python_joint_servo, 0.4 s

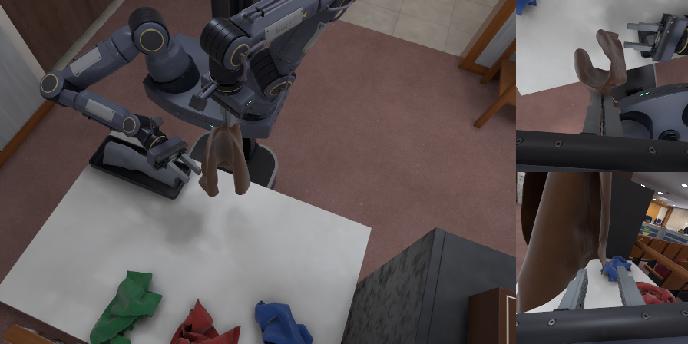R joints 48 98 66 125 11 -14 -145, 409 97 1030, 34 94 -5, 89 -31 35, 37. L joints -42 0 -17 95 -19 93 5, 345 189 1252, 1 1 -100, -34 -94 -1, 2. Torso joints 588. Base. Camera 799 403 1940, -45 -13 -88, -36 93 5
right.servo_j([0.835, 1.702, 1.159, 2.181, 0.199, -0.246, -2.536])
right.gripper.move(0.037)
left.servo_j([-0.733, -0.003, -0.305, 1.659, -0.328, 1.629, 0.081])
left.gripper.move(0.002)
torso.move(0.588)
base.move(0.000, 0.000, 0.000)

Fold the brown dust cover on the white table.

right.servo_j([0.746, 1.748, 1.170, 2.114, 0.179, -0.279, -2.523])
right.gripper.move(0.033)
left.servo_j([-0.733, -0.004, -0.305, 1.659, -0.328, 1.630, 0.081])
left.gripper.move(0.000)
